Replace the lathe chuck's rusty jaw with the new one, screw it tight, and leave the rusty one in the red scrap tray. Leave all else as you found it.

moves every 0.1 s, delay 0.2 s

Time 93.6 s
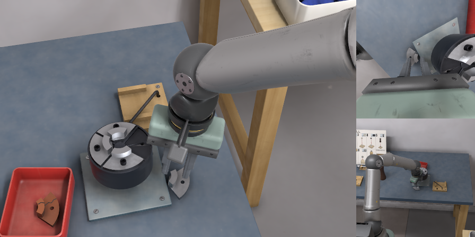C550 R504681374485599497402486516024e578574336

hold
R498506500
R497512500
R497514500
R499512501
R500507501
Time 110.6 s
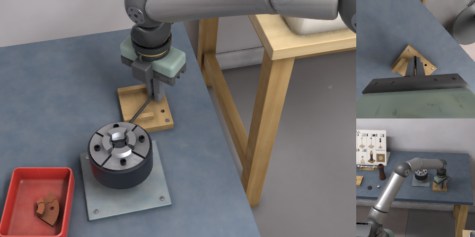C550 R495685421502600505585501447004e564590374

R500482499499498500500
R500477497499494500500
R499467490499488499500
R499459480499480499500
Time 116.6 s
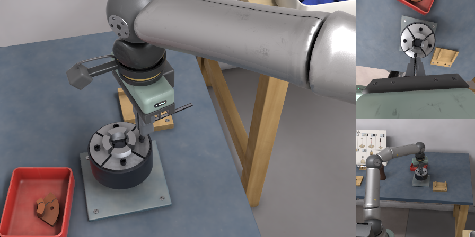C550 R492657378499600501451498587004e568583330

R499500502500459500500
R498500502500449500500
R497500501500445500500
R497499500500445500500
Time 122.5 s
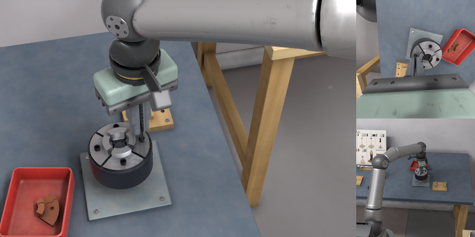C550 R490658379498600500408499460004e571578341

R503500499500555500500
R503500499500554500500
R502500498500546500500e495508485
R501500499500536500500
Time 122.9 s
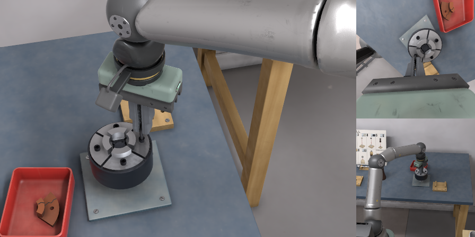C550 R492658379498600501410498543004e569581335

R501500499500524500500
R500500499500514500500
R500500500500507500500
hold
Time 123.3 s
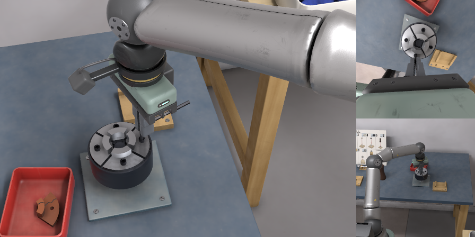C550 R492658379499600501447498584004e568583330

hold
R500497500
R500495500500497500500
R499495501500486500500
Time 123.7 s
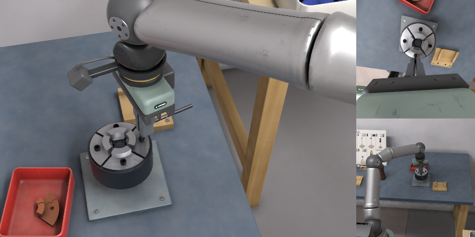C550 R492658378499600501452499588004e568584330

R499498501500472500500
R499500502500458500500
R498500502500449500500
R497500501500445500500
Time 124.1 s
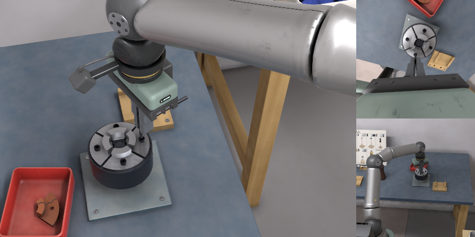C550 R492657379499600501434499575004e569582332

R497499500500444500500
R497499499501445500500e502496511
R497500499500445500500
R498500498500444500500
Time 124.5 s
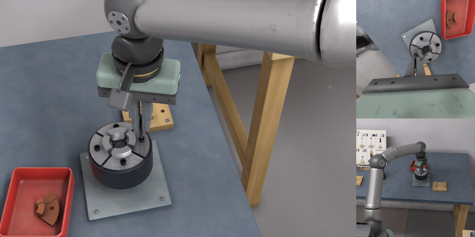C550 R491656379498600500400498502004e571579339

R498500499500445500500
R499500498500445500500
R499500498500444500500
R499500498500444500500
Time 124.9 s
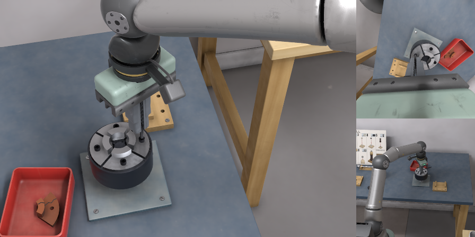C550 R490656378499600499432498426004e572577344

R500500497501445500500
R501500497501445500500
R502500497500444500500e502498507
R502500498500444500500
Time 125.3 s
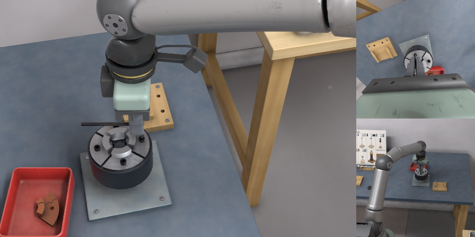C550 R489657377500600499511499401004e573576350

R502500498500445500500
R502500499500445500500
R502500499500444500500
R503500500501444500500
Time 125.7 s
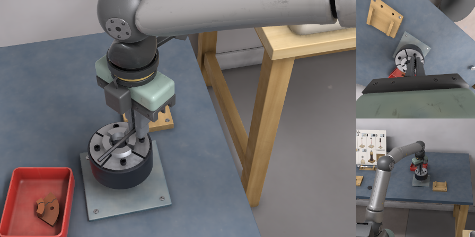C550 R490656376500600499582499443004e574575354

R503500501501445500500
R503500501500444500500
R502500502500446500500
R502500502500454500500
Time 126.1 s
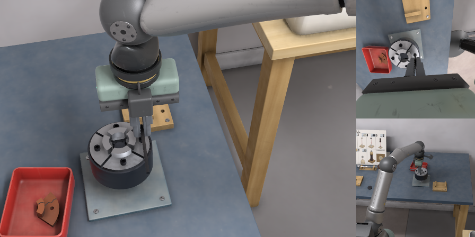C550 R491657376501600501599499515004e576574358

R501500501500464500500
R500500501500477500500
R500500500500488500500
R500501500500495500500
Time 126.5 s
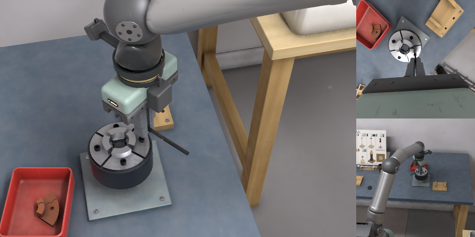C550 R492657377500600501557499582004e578573363

R500502500500498500500
R500504500
R501504500
R501503500
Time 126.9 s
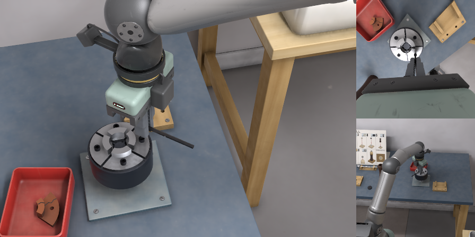C550 R492657377500600501547499588004e578574363

hold
hold
R500500500500514499500
R499500499500530499500
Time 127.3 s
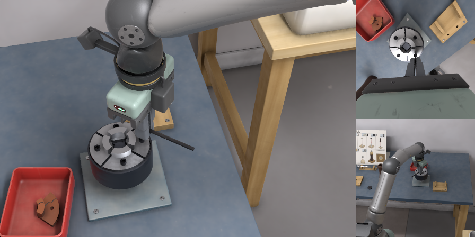C550 R492658377500600501547499588004e578574363

R499500499500543500500
R498500499500551500500
R498500499500554500500e495503486
R498500500500556500500
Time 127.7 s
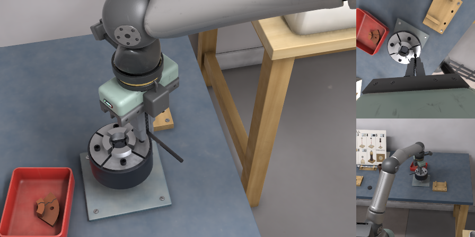C550 R492658376501600501578499562004e577574361

R498500500500556500500
R498500501500555499500
R498500501500555499500
R498500502500555500500
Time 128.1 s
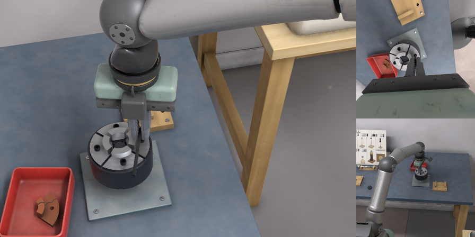C550 R491658376500600499598500482004e575575356

R499500502500555500500
R499500502500556499500
R500500502500556499500
R501500503500555500500e496502486
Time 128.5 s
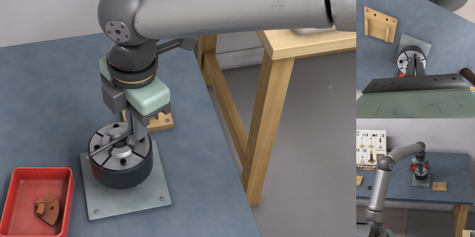C550 R490658377499600499552499415004e573576352

R501500502500555500500
R501500502500555499500
R502500502500555499500
R502500502500555500500
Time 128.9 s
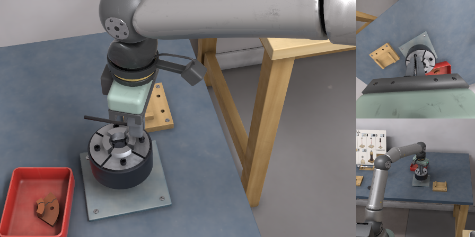C550 R489658378498600499480499402004e572577346

R503500501500556501500
R503500501500556500500
R503500500499555500500
R503500500499555500500e496507483
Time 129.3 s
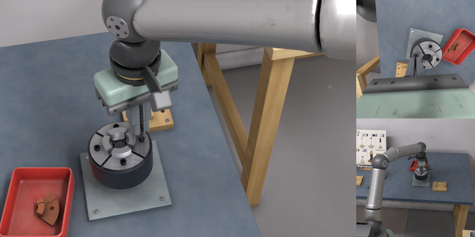C550 R490658379498600500408498460004e571578341

R503500499500555500500
R502500498500553500500
R502500498500546500500
R501500499500536500500
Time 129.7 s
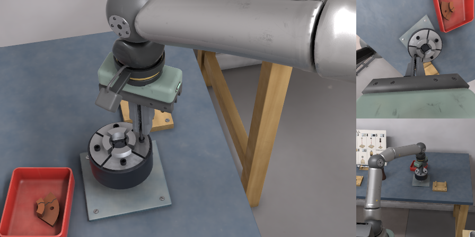C550 R492658379499600501410498543004e569581334

R501500499500524500500
R500500499500515500500
R500500500500507500500
hold
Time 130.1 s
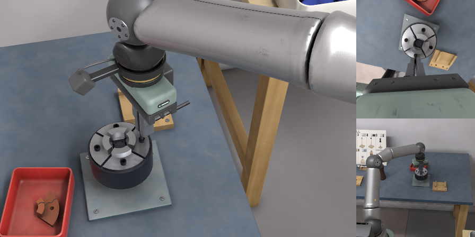C550 R492658379499600501446498584004e568584330

hold
R500497500
R500495500500498500500
R500496500500486500500
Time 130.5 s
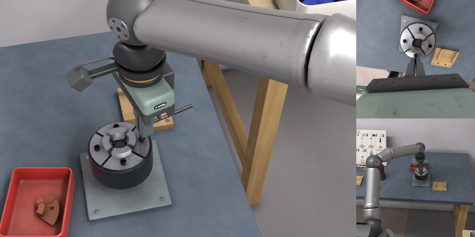C550 R492658378499600501452499588004e567584329

R499498501500471500500
R498499502500458500500
R498500502500449500500
R498500501500445500500
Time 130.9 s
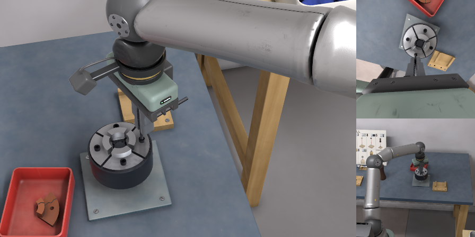C550 R492657378499600501439499579004e569582331

R497499500500445500500e503495512
R497500500500445500500
R497500499500445500500
R498500499500445500500
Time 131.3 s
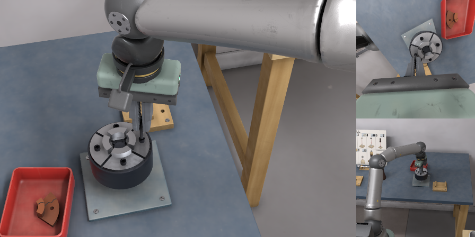C550 R491657379498600500400498503004e570579338

R498500498500444500500
R498500498500444500500
R499499498501445500500
R499500497501445500500
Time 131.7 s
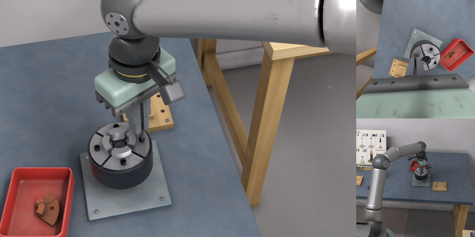C550 R490657378499600499432498426004e572578344

R500500497500444500500
R501500498500444500500
R502500498500445500500e502498507
R502500497500445500500
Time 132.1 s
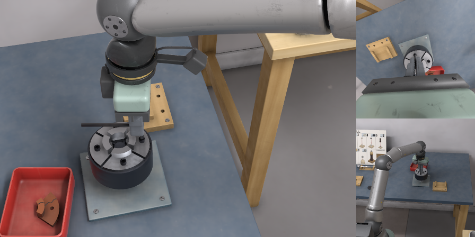C550 R489657377500600499511499401004e573576349

R502501498500444500500
R502500499501444500500
R502500499501444500500
R503500500500445500500
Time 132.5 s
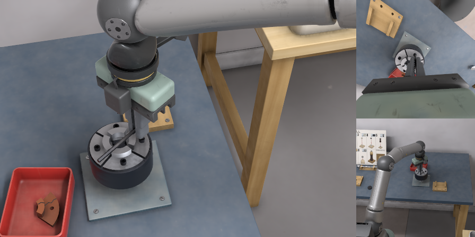C550 R490657376500600499582499443004e574575353

R503500501500445500500
R503500501500444500500
R502500501500446500500
R502500502500454500500
